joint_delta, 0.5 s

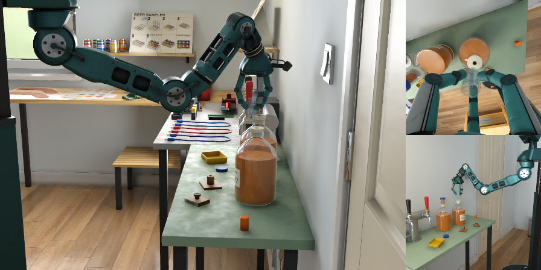R joints 24 60 83 20 -107 162, 605 -192 293, -1 1 -100, -99 -11 1, 27, tips 0 -24 151, 15 9 149, -22 13 152. Torso joints 582. Base. Camera -386 -1397 573, 54 81 -23, 83 -55 1

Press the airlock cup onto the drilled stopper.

R509500483500519490485t499535478i468483477m541472462 B500500500
